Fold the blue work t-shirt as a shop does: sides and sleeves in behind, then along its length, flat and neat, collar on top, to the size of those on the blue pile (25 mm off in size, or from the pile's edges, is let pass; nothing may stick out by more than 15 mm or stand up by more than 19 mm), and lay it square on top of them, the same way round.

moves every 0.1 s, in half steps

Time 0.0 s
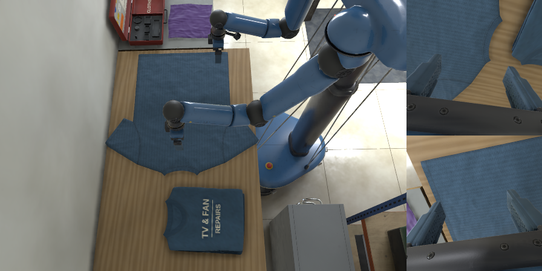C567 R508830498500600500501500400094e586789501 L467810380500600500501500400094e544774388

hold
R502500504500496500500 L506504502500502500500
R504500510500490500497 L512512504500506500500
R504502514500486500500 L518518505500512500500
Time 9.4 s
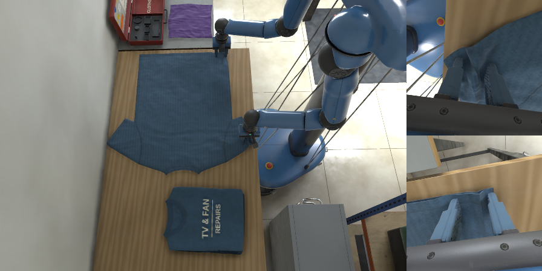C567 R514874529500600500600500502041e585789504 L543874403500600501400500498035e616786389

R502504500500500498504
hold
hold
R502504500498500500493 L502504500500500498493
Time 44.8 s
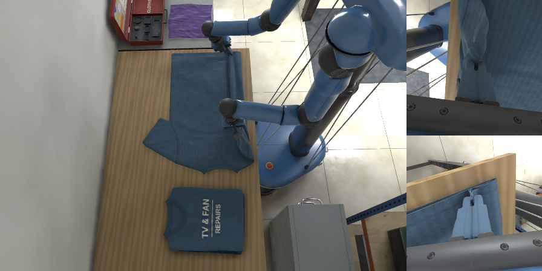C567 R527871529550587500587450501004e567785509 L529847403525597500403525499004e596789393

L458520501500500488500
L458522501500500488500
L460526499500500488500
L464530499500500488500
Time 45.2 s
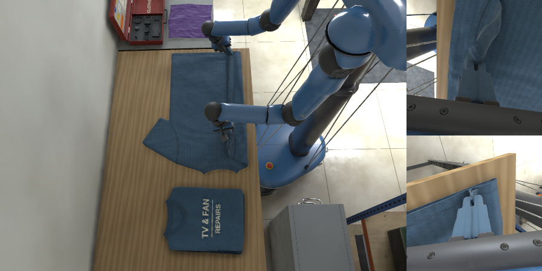C567 R527871529550587500587450501004e567785509 L521851403533594501406533499004e581788395

L466532499500500490500
L470534499500500490500
L474534499500500490500
L478532501500500492500
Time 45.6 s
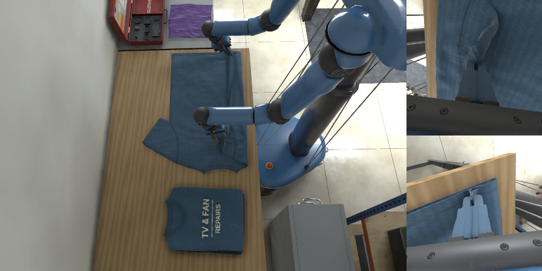C567 R527871529550587500587450501004e567785509 L514860402542591501409542499004e567785396

L482530502500500494500
L484530500500500496500
L488528500500500496500
L490526500500500496500
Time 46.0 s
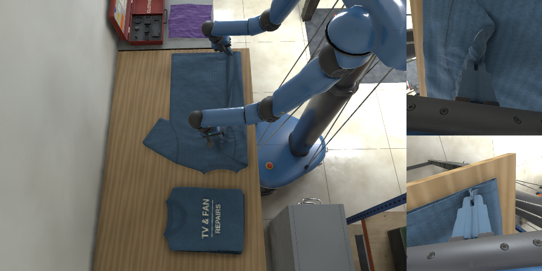C567 R527871529550587500587450501004e567785509 L511866403545589501411545499004e557782396

L492524500500500496500
L494520500
L496510500
hold
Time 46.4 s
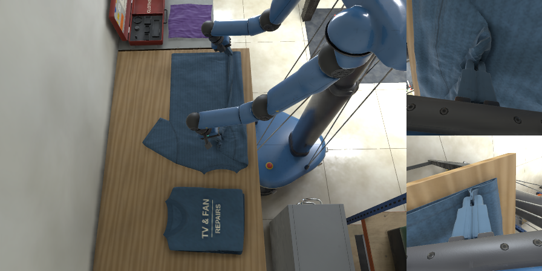C567 R527871529550586500586450501004e567785509 L509870403547589501411547499004e551779397

L502500500
L502500500500500498500
hold
hold
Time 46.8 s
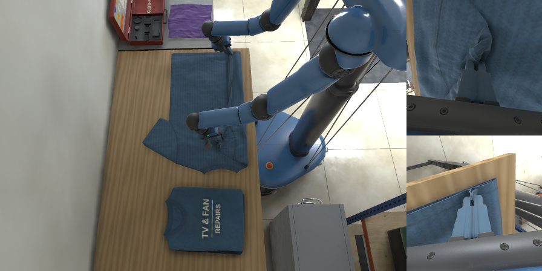C567 R527871529550587500587450501004e567785509 L509870403547588501412547499004e550778397

hold
hold
R498498500500500500510 L500496500498500500510
R496498500500500500517 L498494500498500500517
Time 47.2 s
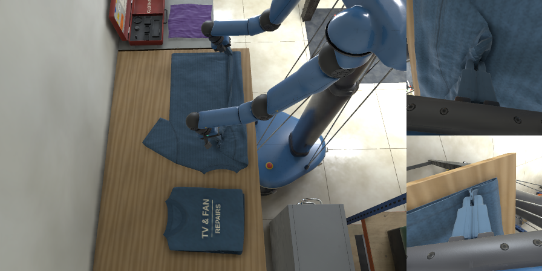C567 R527871529550587500587450501004e566785509 L509870402547588501412547499004e551778397

R496496500 L496494500
R494496500500498500524 L494494500500500502528
R494494500 L494494500
R494494500500500500510 L496496500500500500510
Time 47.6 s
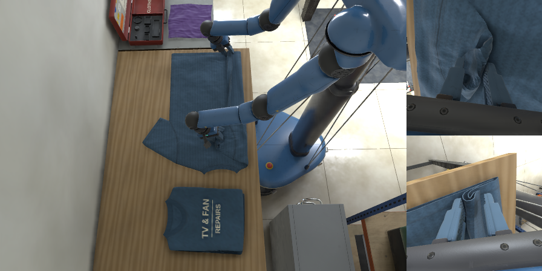C567 R525870529550587501587450502038e566785509 L508869402546589500411546499038e551779397

R496496500 L496494500
R496496500500500500510 L496494500500500502510
R494494500 L494494500
R494494500 L496496500
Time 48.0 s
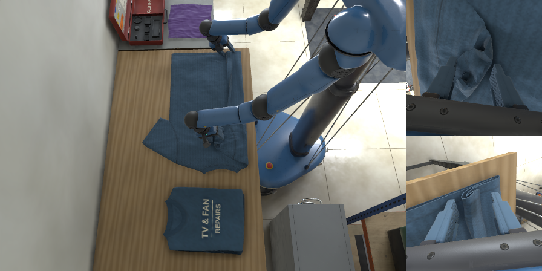C567 R524869529550587501587450502051e565784509 L507868402546589500411546499052e551779397

hold
L500498500
hold
hold
R502502500502500508504 L504500502500500506505
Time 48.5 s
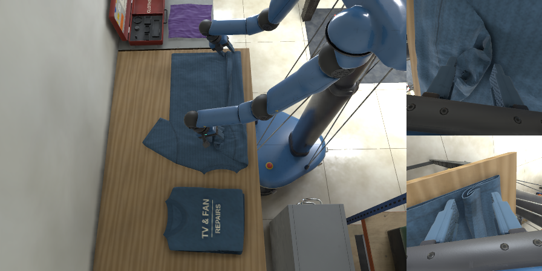C567 R524869529550587501587450502051e565784509 L506867402546589500411546499052e551778397

R502502500502500514509 L508500502500500512512
R506500500500500518500 L512502502500500516500
R504500500499500522514 L512500502500500518520
R504502498499500522500 L510500502500500518500
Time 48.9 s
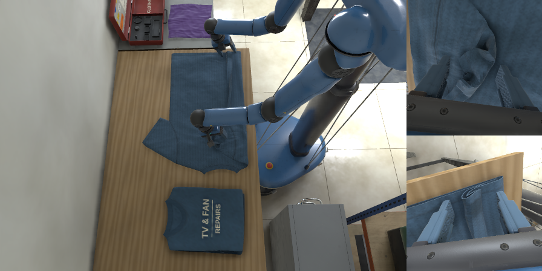C567 R524869529538593501593462501065e574787507 L508868403535594500406535499072e562783396

R500502498499500524506 L508500502499500520507
R498504500499500524500 L506502502499500520500
R496504500499500524503 L504502504501502520504
R496506498499500522500 L502506504501502520500
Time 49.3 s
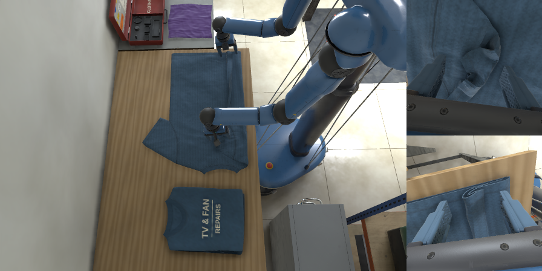C567 R524870529520598500598480502074e585789504 L510868404521598500402521499083e574787396

R498508498499500520503 L500510502499500520503
R496510498500500518500 L500514502500500518500
R496510500502500518503 L500516504500500518500
R496510500502500516500 L498516504500500516500
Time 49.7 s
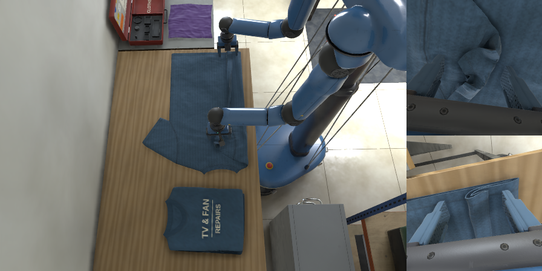C567 R523872528506600501600494502080e591789502 L510871404506600500400506499086e582788395

R496510498500500512500 L496514502500500512500
R490506498500500508500 L490508500500500508500
R486502500 L482504500500500502503
R480500499 L476502499
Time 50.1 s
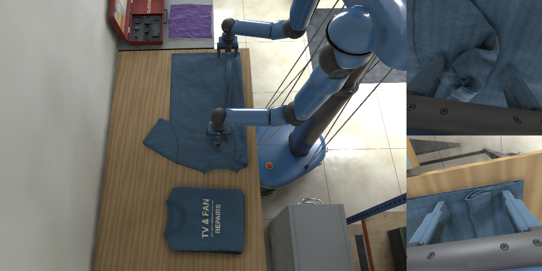C567 R522873528500600501600500502080e593789501 L508873405500600500400500499086e582788395

R478500499 L474502499
R478500499 L474500499
R478500499 L474498499
R478500499 L472498499
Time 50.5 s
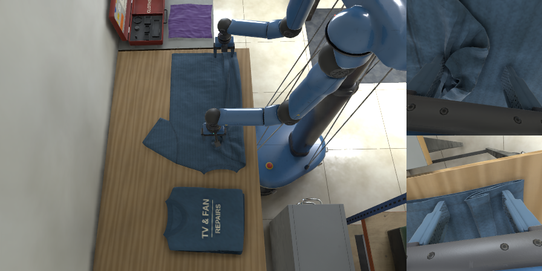C567 R516873528500600501600500502080e588789503 L502873404501600500400501499086e576787396

R478500499 L470500501
R476500501 L470500501
R474500501 L470500499
R474500499 L470500499
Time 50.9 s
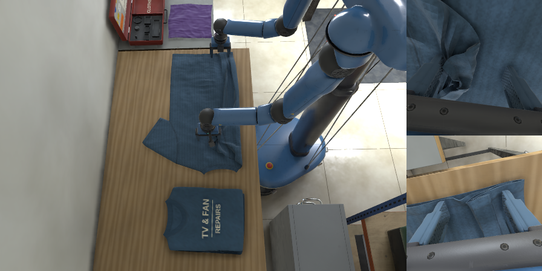C567 R511873528500600501600500502080e583788504 L495873404501600500400501499089e569786396

R474500499 L470500499
R476500499 L468498499
R476498499 L470498499
R476500499 L470500501
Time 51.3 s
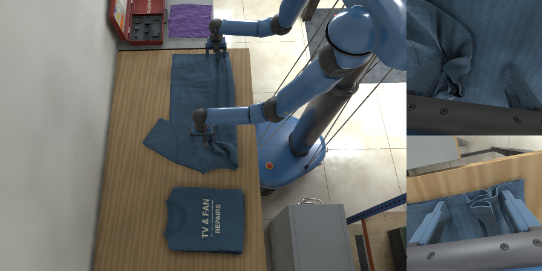C567 R506873528500600501600500501080e578788506 L489873404501600500400501499089e561783397

R476498501500500502500 L470500501500500502500
R478498499500500504500 L472498499500500504500
R476496499500500506500 L474496499500500506500
R478494499500500506500 L472494499500500506500
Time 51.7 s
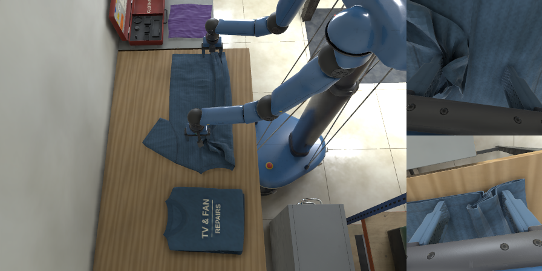C567 R500873528497600501600503501080e574787507 L482873404498600500400498499089e556781397

R480492499500500506500 L476492499500500506500
R482492500500500506500 L476490499500500508500
R484492500500500506500 L480492499500500506500
R490496500 L488496500
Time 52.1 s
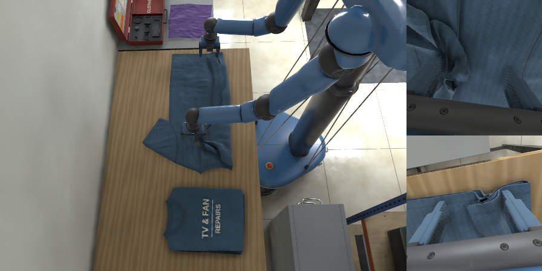C567 R496871528493600500600507501080e573787507 L477871404494600500400494499089e553780398

hold
hold
hold
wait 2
R500494500 L500490500500500502500
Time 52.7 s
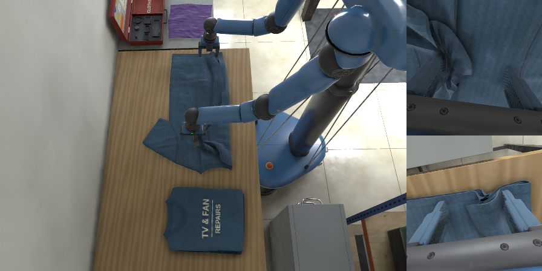C567 R496871528493600500600507501080e573787507 L476871404493600500400493499089e553780398

R502490500 L500480500
R502488500500500502500 L504474498500500504500
R502486502 L506470498
R504484500500500502500 L510472498502500504500
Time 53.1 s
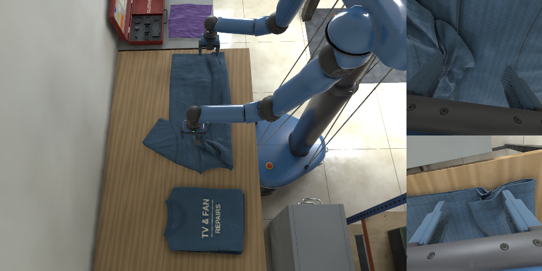C567 R496868528492600500600508501080e575787507 L477865404491600500400491499089e558782397

R506484500498500502500 L512472500502500504496
R506484500498500502500 L518476498500498504500
R506482500500500504497 L524478497500500504492
R506482498500500504497 L532480493500500504500
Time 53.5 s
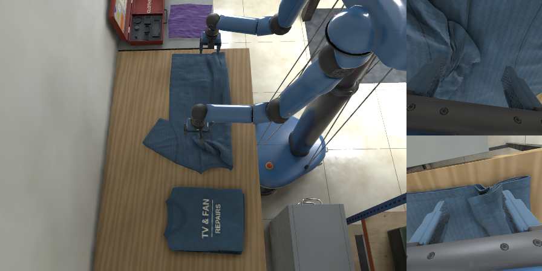C567 R498865528489599500599511501080e578788506 L482860404487599500401487499081e566785396

R508482494500500504500 L538482491500500504489
R508480490500500504500 L544484491500500504500
R510482488500500504500 L546488491500500504496
R510486488500500504500 L542494491
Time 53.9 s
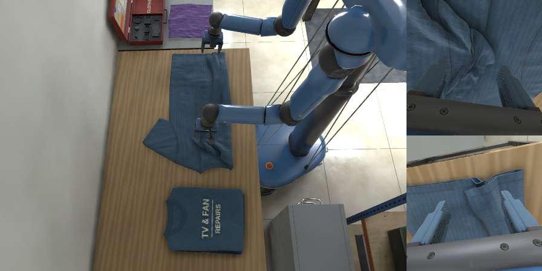C567 R499861526486599500599514501077e583788504 L492857401484599500401484499073e578788395

R510490486500500504496 L540500493500500502496
R508494486500500506500 L538504495500500504500
R506498488500500506500 L536508495500500504496
R508502486500500506500 L532510495500500504500
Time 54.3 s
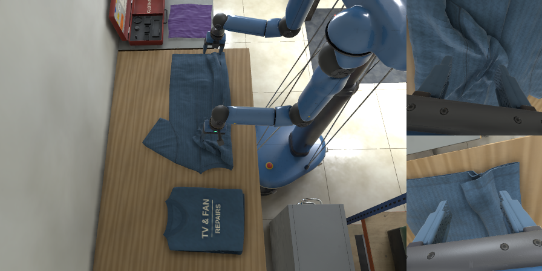C567 R501860523482598500598518501073e588789503 L500858400482598500402482499065e588789394

R506502486500500508500 L532512495500500504497
R506504488500500506500 L528514495
R504506488500500506497 L526516497500500502500
R504506488500500506500 L520514497
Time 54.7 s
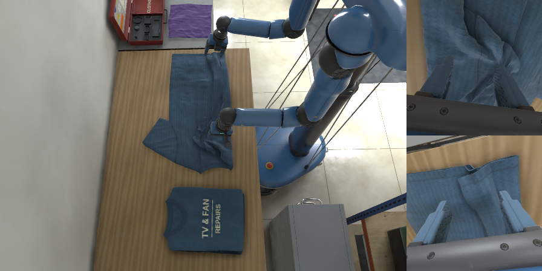C567 R503861520477597500597523501073e592789502 L506861399480598500402480499062e596789394

R504506492 L518512496500500502500
R502504496
L504502500500500500497
L500500500500500500497
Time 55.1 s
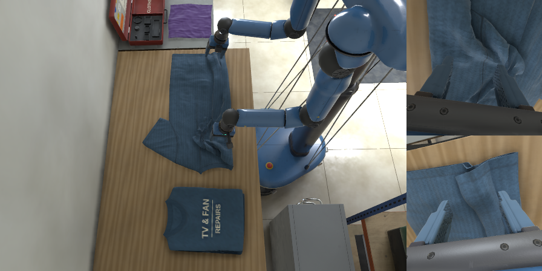C567 R503862519476597500597524501070e593789501 L508862399479598500402479499060e598789393

L500500500500500500497
hold
R500498500
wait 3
R502510500 L504508500
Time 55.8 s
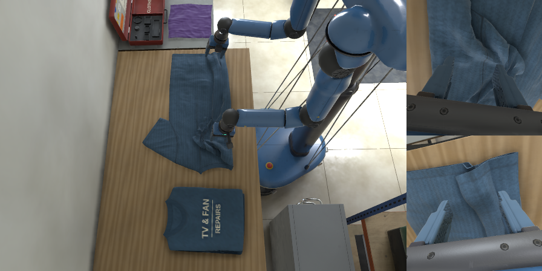C567 R503861519476597500597524501070e593789501 L508862399479598500402479499059e598789393

R506520500 L508518500
R508524500 L510524502
R510524498500500502500 L510524502
R508524498 L508522500
